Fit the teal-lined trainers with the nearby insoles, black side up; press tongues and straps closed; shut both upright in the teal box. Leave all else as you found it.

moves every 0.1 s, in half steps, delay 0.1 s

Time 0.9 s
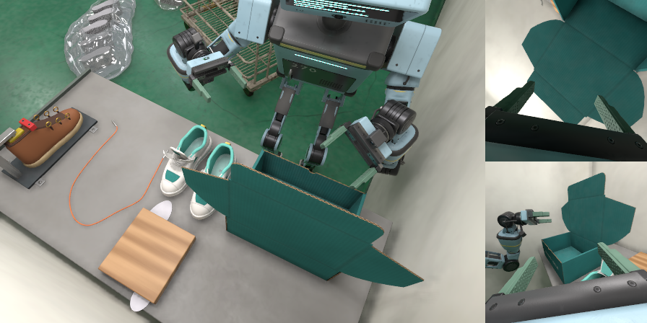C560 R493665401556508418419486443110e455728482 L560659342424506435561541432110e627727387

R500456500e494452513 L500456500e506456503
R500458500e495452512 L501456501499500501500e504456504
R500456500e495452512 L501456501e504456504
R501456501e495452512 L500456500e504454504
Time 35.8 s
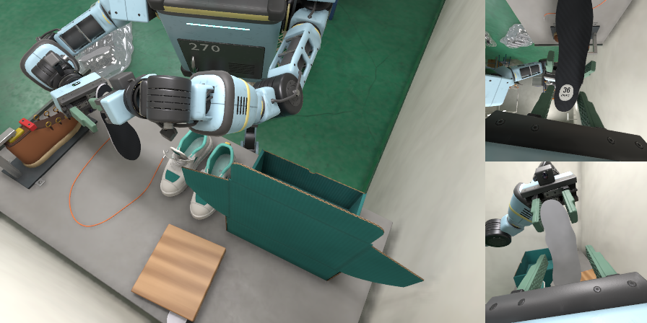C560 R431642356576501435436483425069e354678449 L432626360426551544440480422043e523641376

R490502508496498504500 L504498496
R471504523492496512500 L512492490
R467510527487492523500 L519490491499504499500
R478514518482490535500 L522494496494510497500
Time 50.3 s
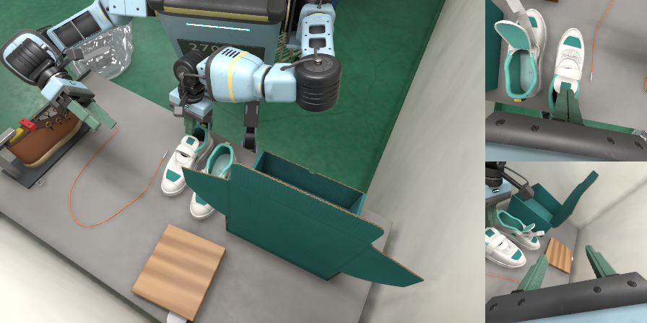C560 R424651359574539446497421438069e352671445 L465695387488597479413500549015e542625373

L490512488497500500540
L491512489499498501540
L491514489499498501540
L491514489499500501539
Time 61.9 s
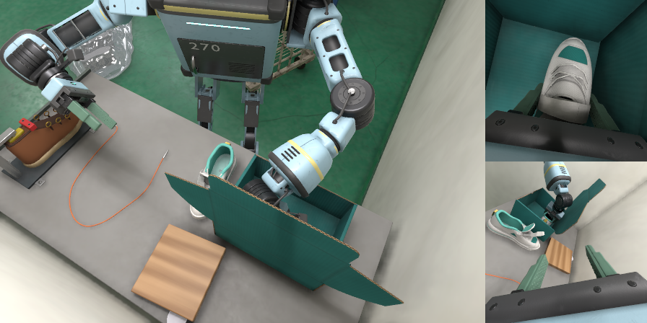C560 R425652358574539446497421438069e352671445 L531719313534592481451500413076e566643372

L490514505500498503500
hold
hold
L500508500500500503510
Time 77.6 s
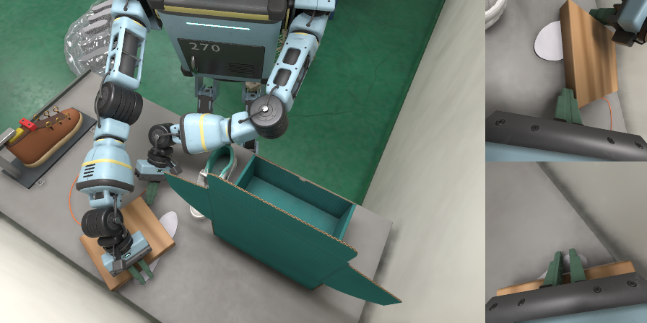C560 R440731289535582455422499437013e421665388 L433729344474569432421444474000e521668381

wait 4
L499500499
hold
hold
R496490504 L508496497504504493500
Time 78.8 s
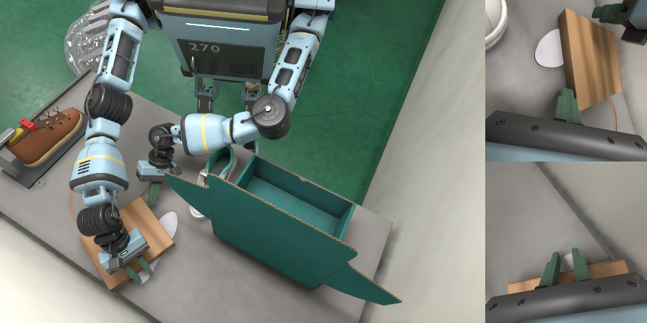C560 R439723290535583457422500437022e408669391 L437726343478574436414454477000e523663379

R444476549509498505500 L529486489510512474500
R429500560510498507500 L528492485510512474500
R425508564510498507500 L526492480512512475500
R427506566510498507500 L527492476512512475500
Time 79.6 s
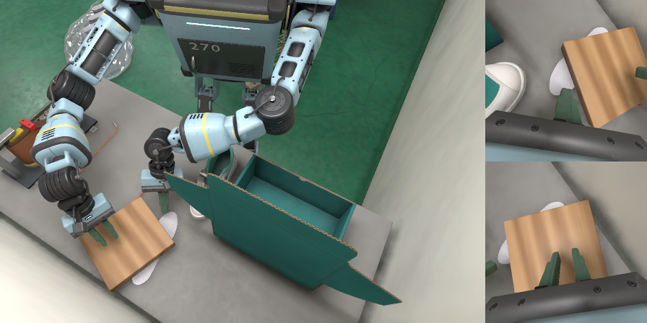C560 R410719316526591468423499436022e377675410 L449722334498587451401492490000e522653377

R467504530506500503500 L512498490505504488500
hold
R501500499 L501500499500500500500
hold
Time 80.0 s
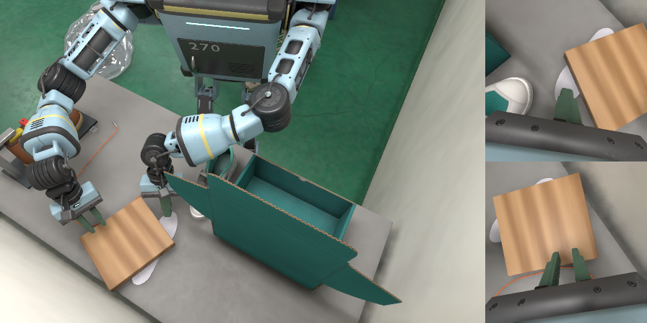C560 R404719321524593471423500436022e373674412 L451722332503589454400500493000e521653378

hold
hold
R501500499
hold
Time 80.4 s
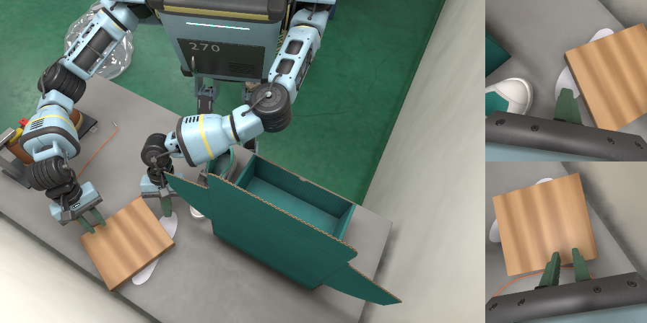C560 R404719321524593471423500436022e373674412 L451721332503589454400500493000e521653377

hold
hold
R499510501500500500540 L501518490500496500518
R497518503500500500540 L502536483500492500500
R496524502501500501540 L501542487
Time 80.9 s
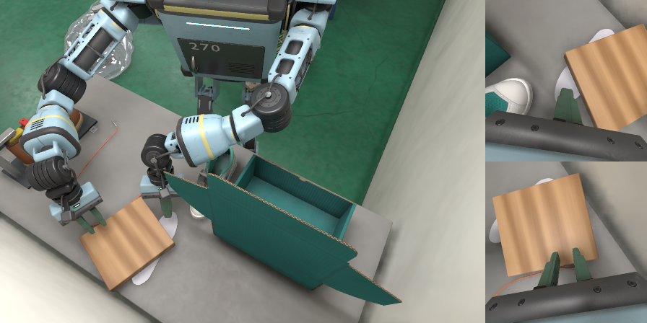C560 R404721321524593471423500436039e374675412 L451724330504589454400500491012e519656379

R497522500500500500540 L500538494
R501520501500500500531 L500530500
R499518501 L500518503
L500518508500500500500
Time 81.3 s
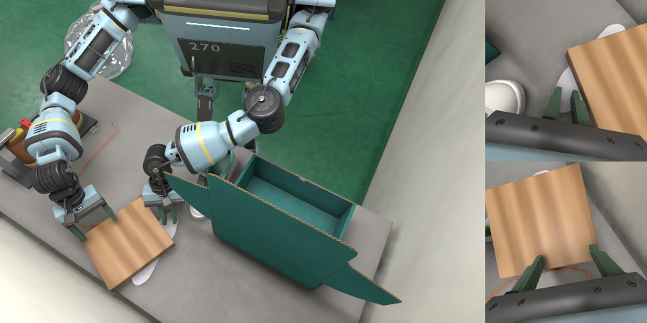C560 R403725322524593471423500436092e374676413 L451730329505588453401500489018e518659380

R499508499 L499518518
L499518534503498500500
L501518550e510500495
L502518566503498500500e511498494
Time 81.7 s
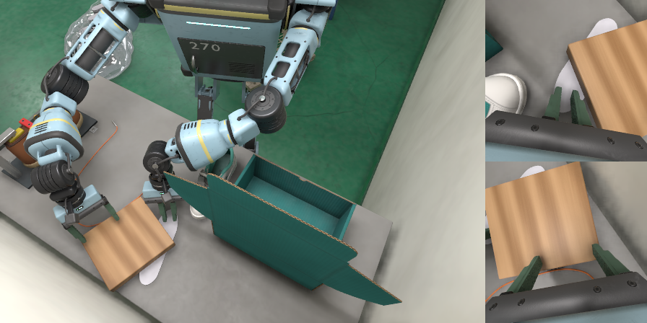C560 R403725322524593471423500436092e374676413 L451730334505588452401499489018e519658379

L504518576501496499500
L504518588503496500500
L506518595503496500500
L508518599503496500500e499508501
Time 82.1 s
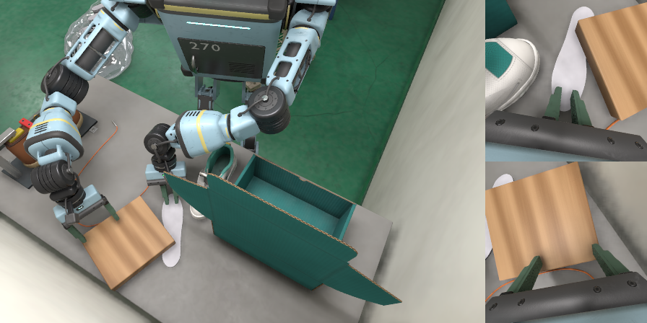C560 R403725322524593471424500436091e374676413 L451730348506587451401499487018e521658379

L509518600503496500500e494508503
L511518601e492514506
L513518601504498498500e490518508
L516516596503500497500e489518509
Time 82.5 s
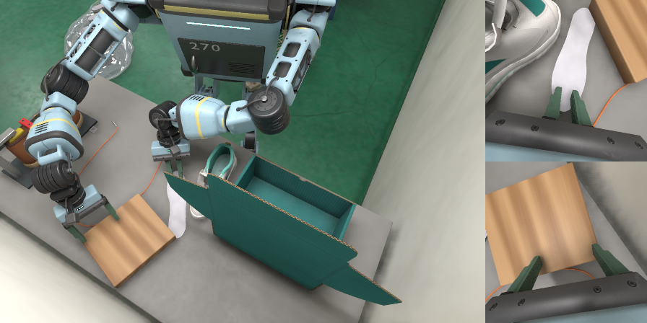C560 R403725322524593471423500436091e374677413 L453730371507586450401499484018e519659379

R500506497 L515516581501500499500e491518510
L511516548
L508516518
hold
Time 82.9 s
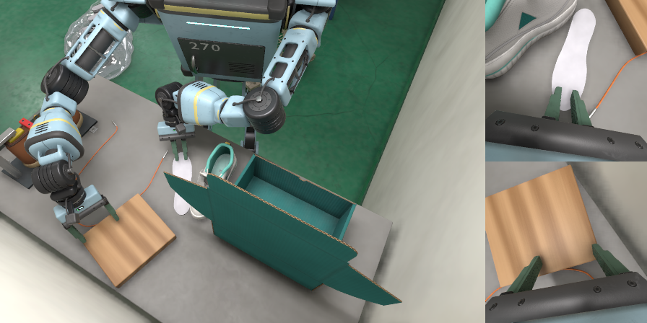C560 R403725322523593471423499436091e374676413 L455730385507586449401499484018e517660381

hold
R500492500 L503516503503512500500
R497480506503498500500 L502516507503522500500
R478482536506490505500 L503516508503528500500
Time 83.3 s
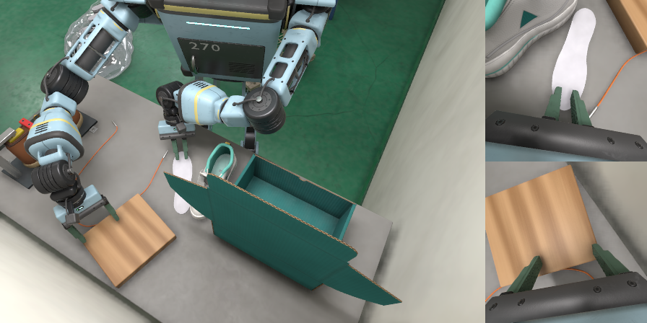C560 R403724322524593471423500436092e374676413 L455730385505586449400499490018e518660380

R461500567510484509500 L503516508504528498500
R470530551513488512500 L503516508504522498500
R494546513513496509500 L503512506503516500500
R515538484509496505500 L504488501e507482493
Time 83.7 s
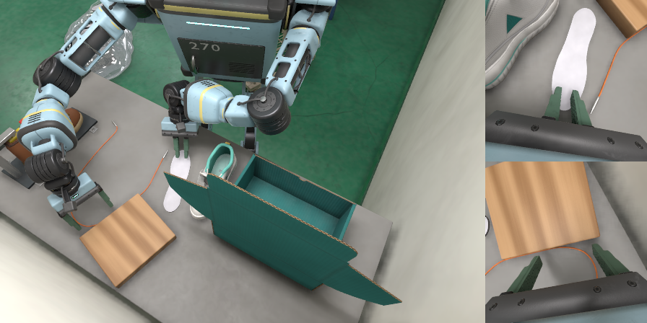C560 R398726332519596480429500430092e370675417 L455730387496586449400500508018e521658379

R525516469503492503500 L504460498504502501500e508468488
R528502463497486500500 L498432490512496505500e525462485
R535500459494480495500 L496420483522492509500e540464483
R540496453492478490500 L494412473530486514500e553466480
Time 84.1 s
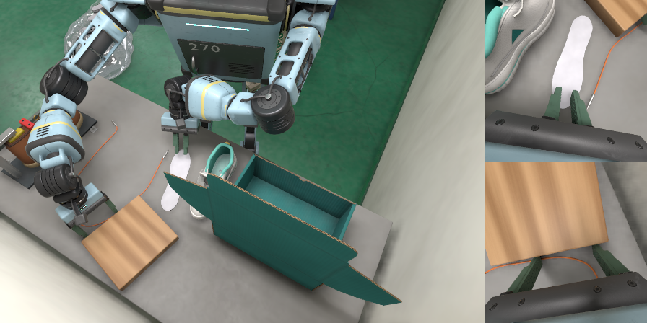C560 R402730326519597483434500425092e377675409 L455719386494589455400497508018e526651375

R540502453491478489500 L496410469535484518500e557476482
R538500456488478486500 L493406466538484521500e554480485
R533498460488480484500 L493406466539482519500e545482489
R527498468491484483500 L493406466539482519500e536484493
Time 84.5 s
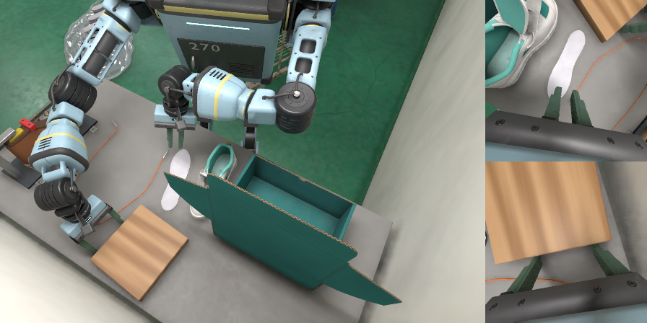C560 R410730316531593481448500415092e386674402 L453699379485596479402483493018e538646372

R521498473492490488500 L491410468535484518500
R514502488495494493500 L495446482522490512500
L497484494
L500502500
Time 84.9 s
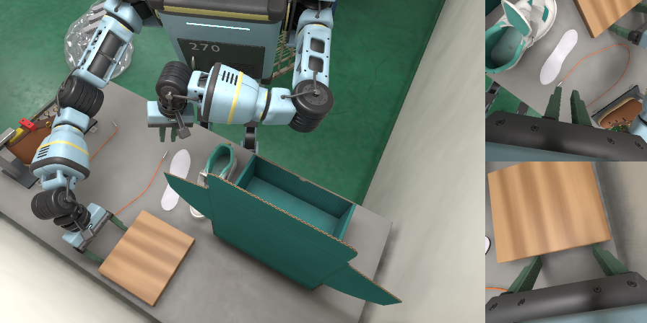C560 R414729312539590480454500411092e390673400 L452684374476597497405476480018e541644372

hold
hold
L500502500
hold
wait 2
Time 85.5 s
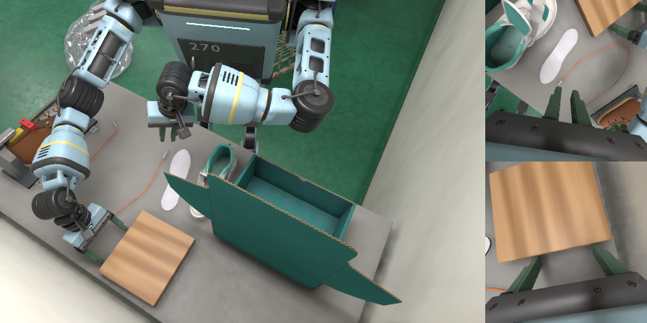C560 R414729312540590480454500411092e390673400 L452684374476597497405476480018e541644372

R490466505500500500476 L495466487515494508500
R486434512501504501500 L493430475528488514500
R504442528506520503500 L494416471532486515500
R529472545513538504500 L494422473532486515500
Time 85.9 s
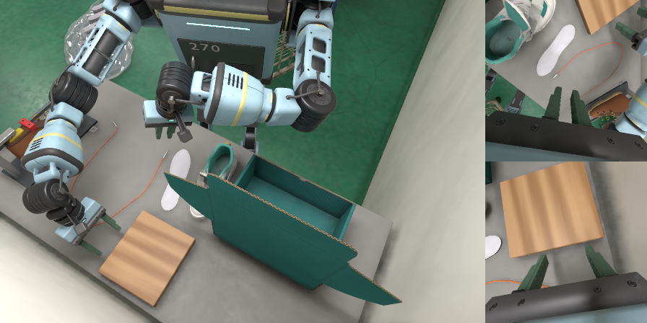C560 R412720313538590479451500413068e386672401 L451674370469595508408473471018e542643371

R539486555516550506500 L492420473532486515500
R544484556517554508500 L492416471532486515500e493476502
R545486560519554506500 L492414471532486518500
R545486560517552508500e499514507 L491412468532486518500
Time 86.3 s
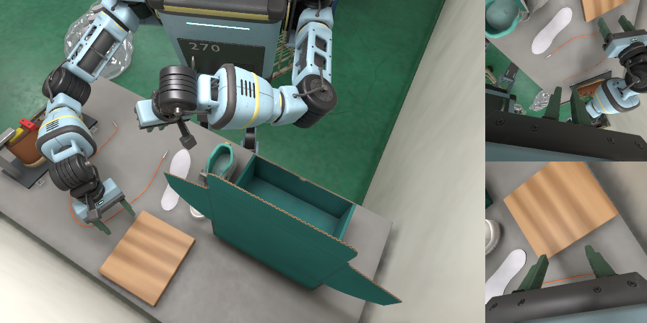C560 R422716327523595477419505441068e377674409 L449653363454584528417471452018e541638372

R547492561516550506500 L491414468532486515500
R550494561516550506500 L491412468532484515500
R551498566516548506500 L490412469533484517500
R554508568514544505500 L493414469533486517500
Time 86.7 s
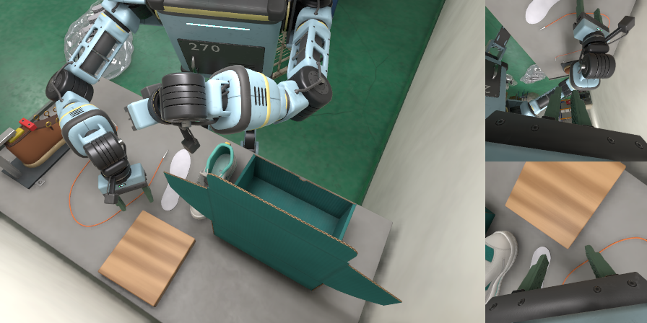C560 R433714341510598481403505475068e380678409 L448634356441569541427475437018e535632373

R556514572514540505500 L491414468533486517500
R557518574514538505500 L491414468531486517500
R557520574512538505500e521504489 L493442478520490510500
R559520572512536505500e512484481 L498478490
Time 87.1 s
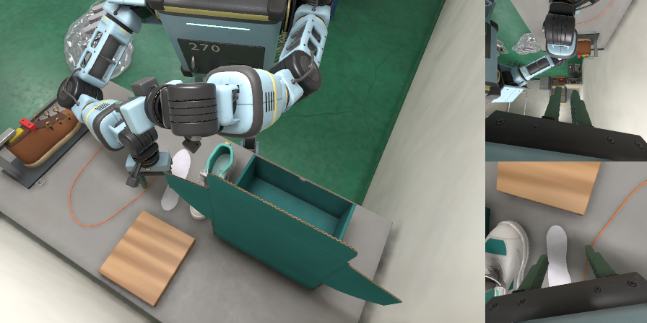C560 R445718357501599488400502505068e385682408 L446617350430552549435483426018e528624376

R538512548509524502500e508482483 L500498497501498501500
R515506519504510501500
hold
hold
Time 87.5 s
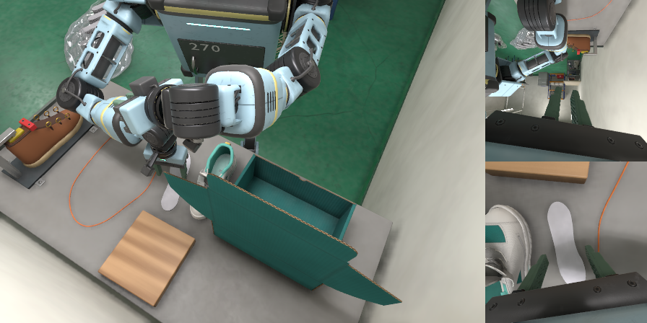C560 R450719363498600491401500516068e386680406 L446617350429552549436483425018e528624376

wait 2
L500500500
L501498501
hold
L500500500
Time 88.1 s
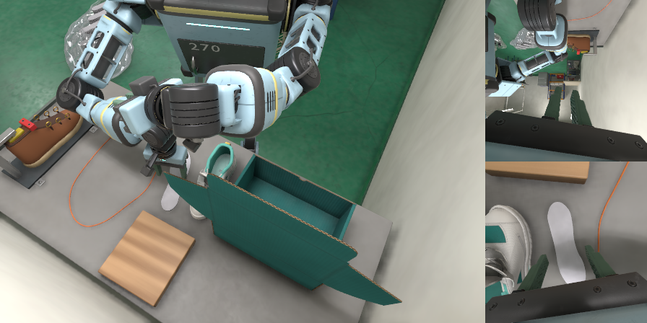C560 R450719363498600491401500516068e386680406 L446617350429552548436483425018e529624376

R501500499
hold
R501508499504500498500
R500532497513498498500
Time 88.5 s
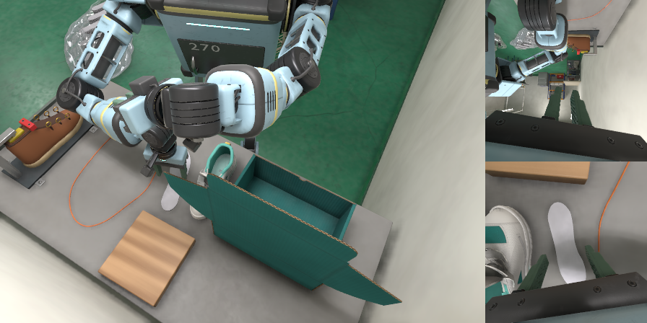C560 R450720363499600493401500516068e386680406 L446617350429552548436483425018e529624376

R498550496515498498500
R498554496510500498500
R500548497
R501536499
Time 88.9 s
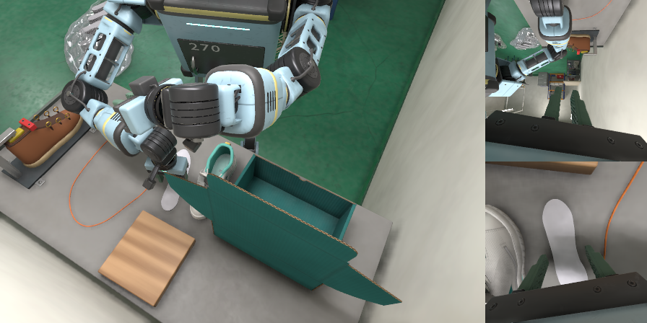C560 R450731362500600500401500515068e388684407 L446617350429552548436483425018e529624376

R500522500
hold
hold
hold
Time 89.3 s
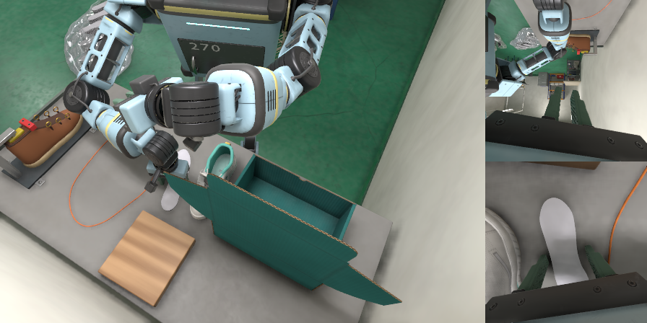C560 R450733362499600500401499515067e388684407 L446617350429552548436483425018e529624376

hold
R500506500501500499464 L500500500500500500540
R499500499 L500500500500500500540
R498476496499500499500 L499500499500500500540
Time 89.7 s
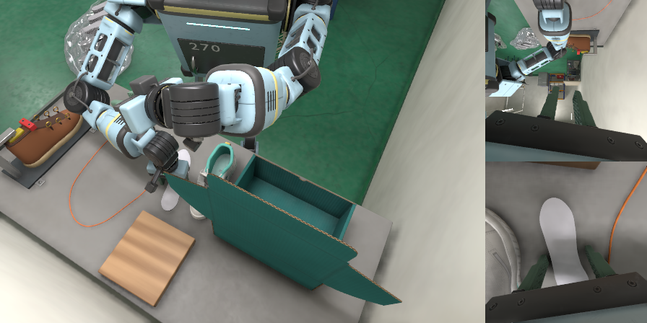C560 R450733362499600501401499515054e388684407 L446617350429552548436483425041e529624376

R498448493497498497500 L497502500500500500535
R491418495493496496500 L497502503
R484402499489494498500e464442489 L497504503
R480396501486492498500 L497502503
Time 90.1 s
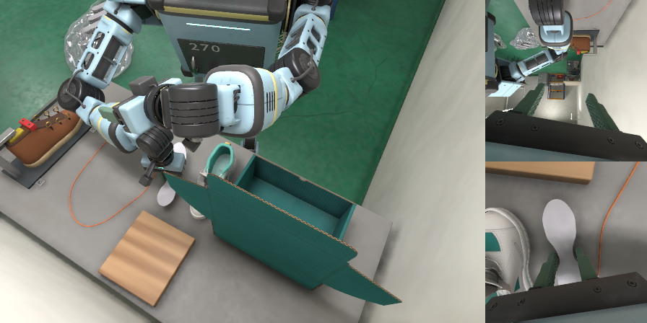C560 R448717361501600495401502513034e384677405 L446617350429552548436483425076e529625376

R482398499486492495500 L496502502
R483406498483490495500 L496504502
R483414495476486494500 L496504502
R484422497470482492500 L497502503
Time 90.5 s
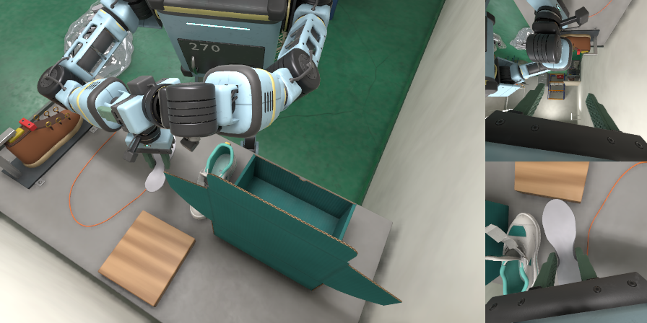C560 R444696360506598481400507504034e377667405 L445618351429552548436483425076e528625375

R486428495467480492500 L497502503
R485432492463478490500 L496502502
R485436492461478489500 L496502502
R484440494458476489500 L496502504
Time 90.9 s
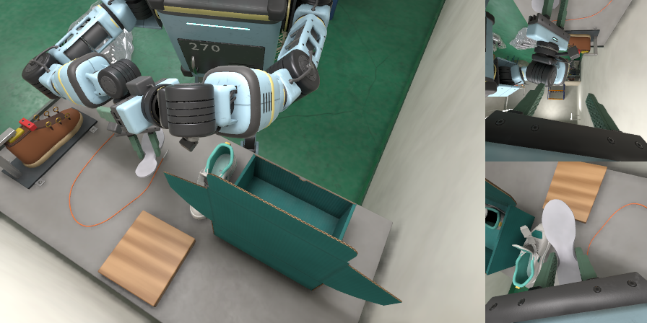C560 R441681359518588457402513485034e367663412 L444618351429552548436483425076e528626375

R485442492457474488500 L497502503
R487442494455474487500 L496502502
R487442494453474487500 L496502502
R487444494450472487500 L497504503
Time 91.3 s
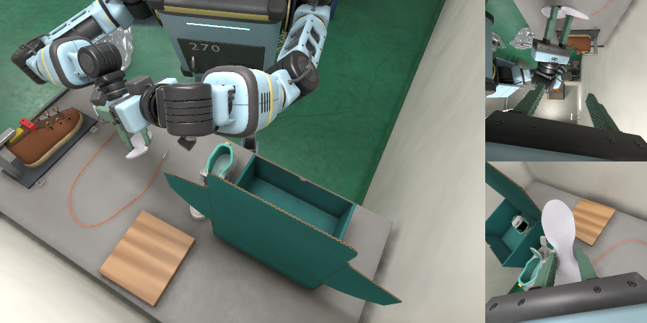C560 R438668357536567436409512461034e357663426 L443619352429552548436483425076e528626375

R487444496450472487500 L497504503
R489444498451472485500
R489442498451472485500 L497502503
R489442501451470485500 L496502502
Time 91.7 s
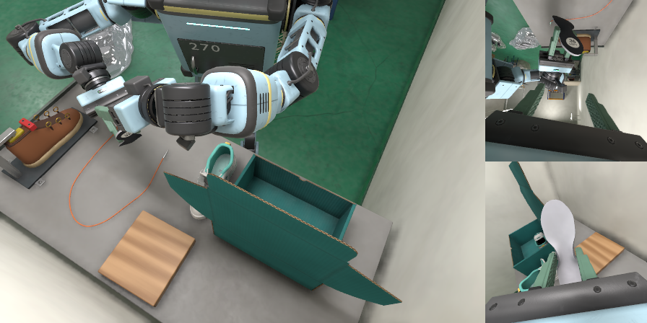C560 R435656356557537426420502440034e349661444 L443619352429552548436483425076e528627375

R487444502453472487500 L496502502
R489454501460478488500 L497502503
R492464500470484492500 L499502501
R493470502474486493500 L499502499
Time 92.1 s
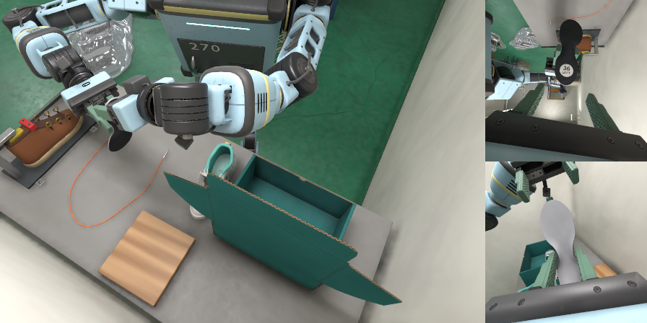C560 R433647357570512430431490429034e346657452 L442620353430552548436483425076e528627375

R493474502477486493500
R494482500486492495500 L499502501
hold
R501498501497500500500
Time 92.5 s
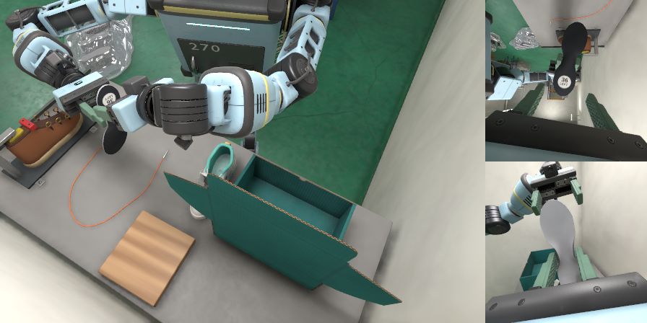C560 R432642357576500435436483425034e346659454 L442620353430552548436483425076e528628375

hold
hold
L484510518497500506500e514516494
L466522534493500510500
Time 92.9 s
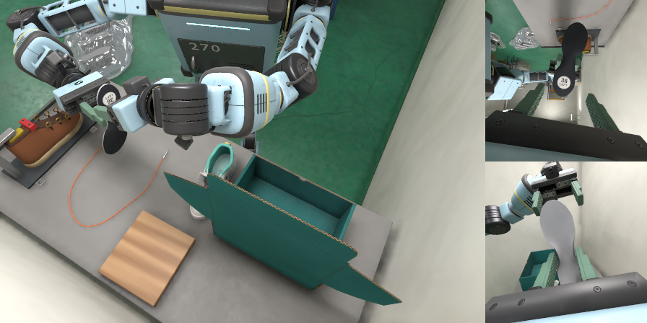C560 R432642357576500435436483426034e346660454 L440621354429551548436481425076e529629375

L459528536
L460528529
L475516518
L492506506
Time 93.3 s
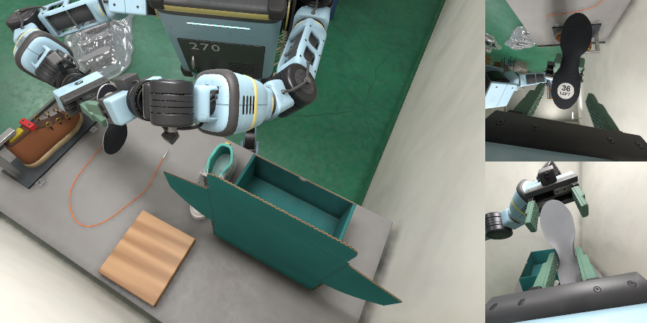C560 R432642357576500435436483426034e346660454 L433626361427550547437478426076e528635374

hold
hold
L500500500500500500466
hold
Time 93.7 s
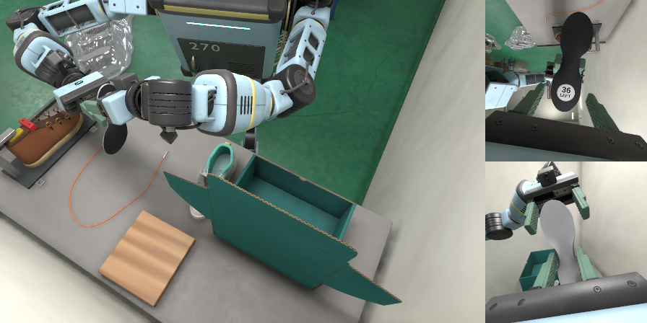C560 R432642357576500435436483426034e346660454 L433626361427550547437478426069e528635374

hold
hold
hold
hold
